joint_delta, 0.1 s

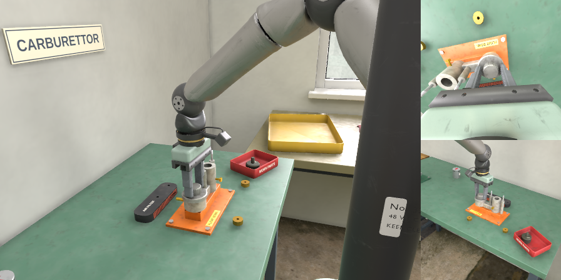R joints -43 39 25 93 -20 52 -8, 313 490 94, 0 0 -100, -99 11 0, 43. Torso joints 486. Camera -312 202 482, 87 33 -36, 35 -94 -3

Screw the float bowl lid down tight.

R500500500500501500500500
